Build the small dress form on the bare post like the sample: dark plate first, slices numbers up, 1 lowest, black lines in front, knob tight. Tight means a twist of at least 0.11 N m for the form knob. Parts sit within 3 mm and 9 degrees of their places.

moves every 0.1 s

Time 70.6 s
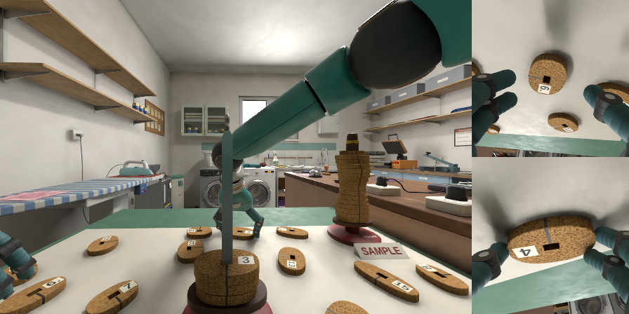C500 R503549369512589544408494538073t500453645i512547647m488539647e548466300 L417539307517589542402509519062t500540645i512461647m488461647e362460229 E499500

R501494500
R501486500
R500471498501499500500e505478498
R500460494500498500500e509469496
R502451489500496500500e515463494
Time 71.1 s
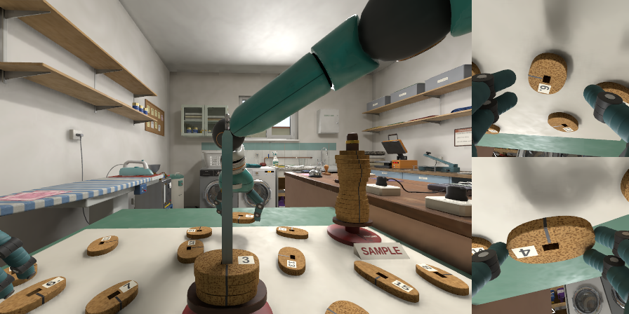C500 R503535367511589544407494536073t500453645i512546647m488539647e550457299 L417539307517589542402510519062t500540645i512461647m488461647e362460229 E499500

R503449484499495500500e519461491
R503448480500494500500
R502451474500494500500
R502452471499495499500
R502453468499495499500
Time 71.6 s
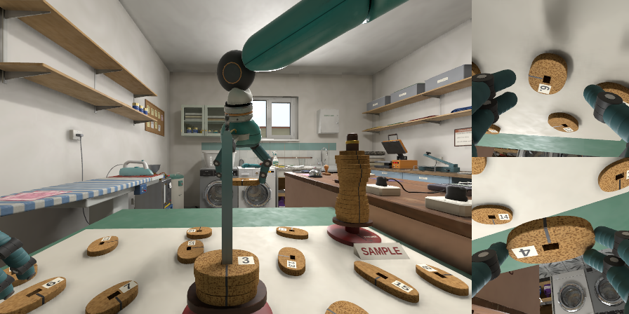C500 R504508353506589545404494526073t500453645i512546647m488539647e562437292 L417539307517589542402510519062t500540645i512461647m488461647e362460229 E499500

R502456465499495500500e520467480
R503458462500495500500
R503461460499495500500
R502463458499496500500
R502465457499496500500
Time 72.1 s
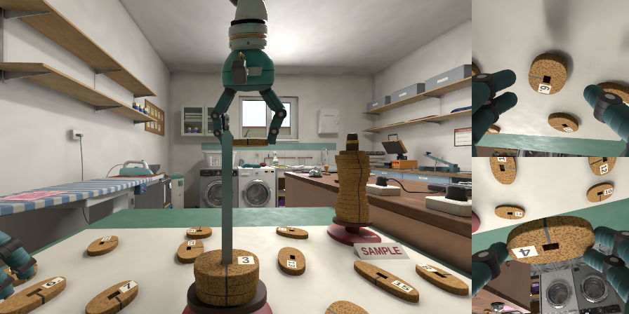C500 R506485331502589546402493516073t500453645i512546647m488539647e573422281 L417539307517589542402510519062t500540645i512461647m488461647e362460229 E499500

R502465456499496500500e514478477
R502467454499496499500e514483480
R501470454500496499500e515495490
R502476462500497500500e513501496
R502483472499498500500
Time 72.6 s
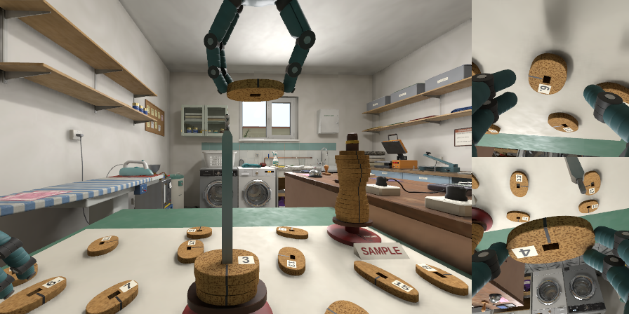C500 R507470308498589546401494509073t500453645i512546647m488539647e581415273 L417539307517589542402510519062t500540645i512461647m488461647e362460229 E499500

R500490485
R499497495
hold
hold
hold
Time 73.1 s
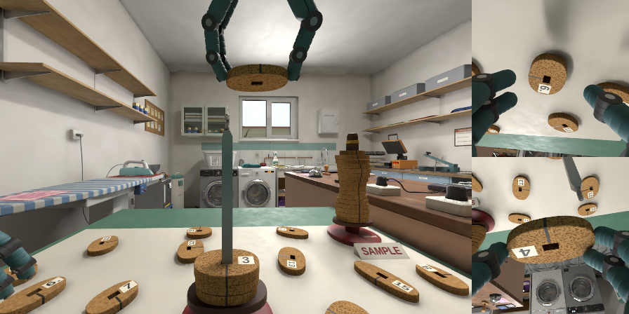C500 R507468305498589546401494508073t500453645i512546647m488539647e582414272 L417539307517589542402510519062t500540645i512461647m488461647e362460229 E499500

hold
R488504498
R477509497
R476515497
R482518498
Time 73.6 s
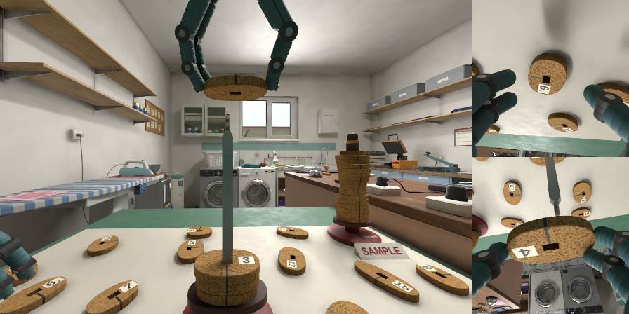C500 R498473304499589545401494508073t500453645i512546647m488539647e574414275 L417539307517589542402509519062t500540645i512461647m488461647e362460229 E499500

R490518499
R497515499
R500514499
R500513500e499502502
R500515500e498502502
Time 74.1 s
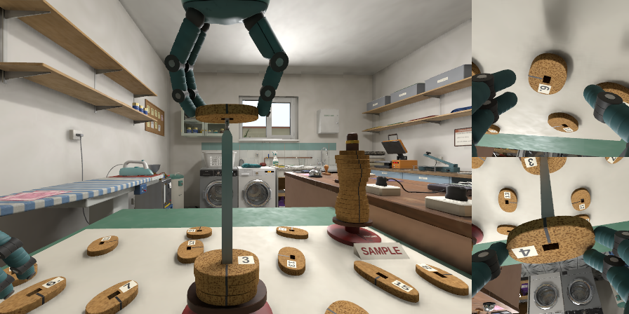C500 R497481304499589545401494508073t500453645i512546647m488539647e571416277 L417539307517589542402509519062t500540645i512461647m488461647e362460229 E499500

R500517499
R500518500
R500518500
R500524500
R500529500
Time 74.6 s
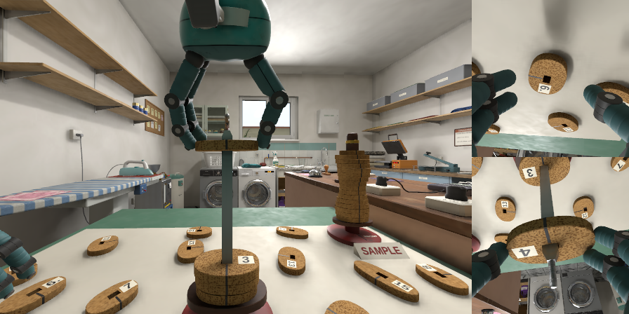C500 R496493304499589545401494508073t500453645i512546647m488539647e569420281 L417539307517589542402509519062t500540645i512461647m488461647e362460229 E499500

R500532499e493510509
R500532499e492510509
R501532499e494513511
R500533499e492514511
R500534499e491517512
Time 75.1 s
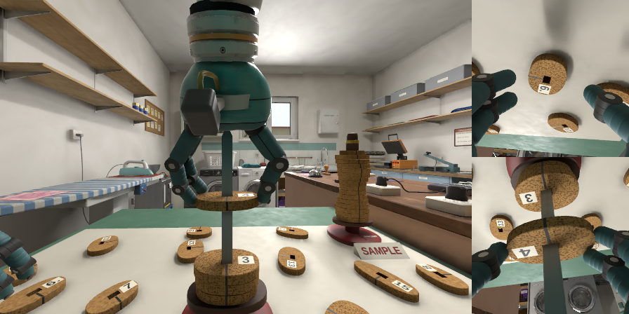C500 R496511304499589546401494509073t500453645i512546647m488539647e564426286 L417539307517589542402509519062t500540645i512461647m488461647e362460229 E499500

R500533499e491516511
R500532499500500501500e491516510
R500531499
R500525499
R500518499
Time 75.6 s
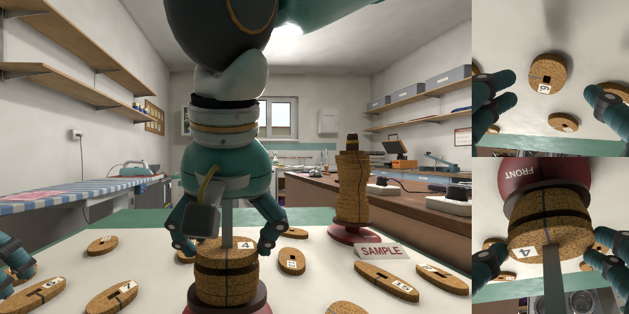C500 R496527304498589546401494509073t500453645i512546647m488539647e560436292 L417539307517589542402509519062t500540645i512461647m488461647e362460229 E499500

R500509499
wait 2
Rt500507500i500493499m500495499
Rt500502500i500498500m500498500
Rt500499500i500501500m500501500
Rt500498500i500502500m500502500
Rt500497500i500503500m500504500
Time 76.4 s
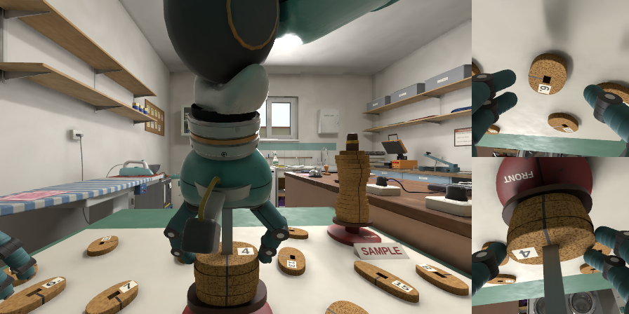C500 R496528304498589546401493509076t500451645i512548646m488539646e559437293 L417539307517589542402510519062t500540645i512461647m488461647e362460229 E499500

Rt500496500i500504500m500505500
Rt500494500i500507500m500516500
Rt500496500i500504500m500518500
Rm500512500
Rm500502500
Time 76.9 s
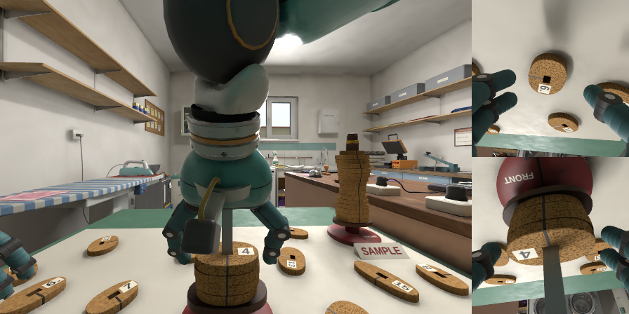C500 R496528304498589546401494509093t500445645i512554646m488557647e559438293 L417539307517589542402509519062t500540645i512461647m488461647e362460229 E499500

Rm500498500
Rm500497500
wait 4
R501498498
R501491489
R502483479t500504500i500495500m500496500
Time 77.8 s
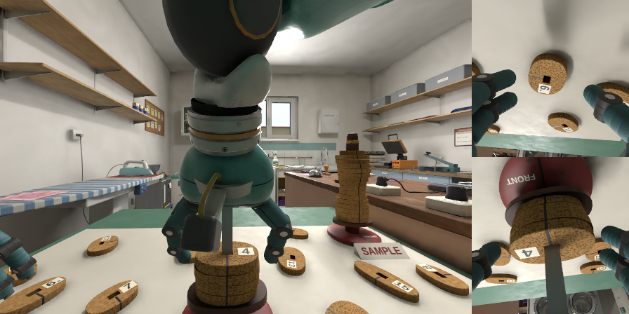C500 R497526302498589545401493509092t500445645i512554646m488554647e559436292 L417539307517589542402509519062t500540645i512461647m488461647e362460229 E499500

R507477472500502500500t500511500i500488500m500488500
R516477471500507500500t500511500i500488500m500488500e504477487
R534486487500516500500t500508500i500495500m500495500e517483489
R549497504500524500500t500501500
R553509511500530501500t500496500i500497500m500497500
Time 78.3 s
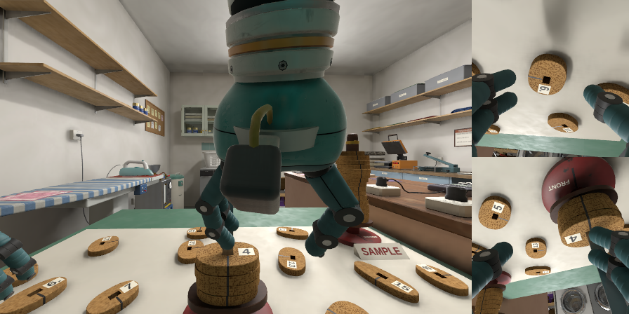C500 R511518293508589545405493530070t500456645i512543646m488544647e567428287 L417539307517589542402510519062t500540645i512461647m488461647e362460229 E499500

R548518511500532501500t500497500i500498500m500497500
R537529508500533500500t500501500i500499500m500499500
R527537506501533500500t500506500i500498500m500498500e495525514
R516538505501528500500t500503500i500499500m500499500e487526515
R507533503501521500500t500502500i500498500m500497500e487524513
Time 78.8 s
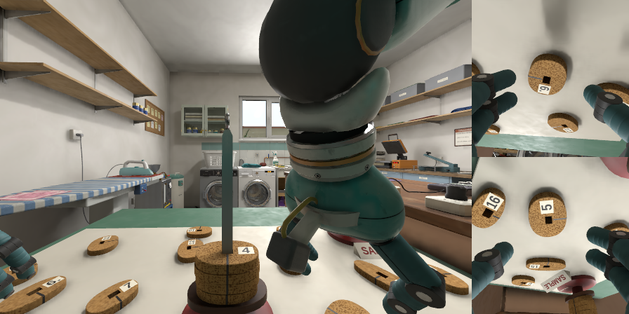C500 R530534297531589533439492579067t500457645i512541646m488541647e571439293 L417539307517589542402510519062t500540645i512461647m488461647e362460229 E499500

R502519501501511500500t500501500i500501500m500499500
Rm500501500
R500500500i500501500m500501500
hold
R501502500
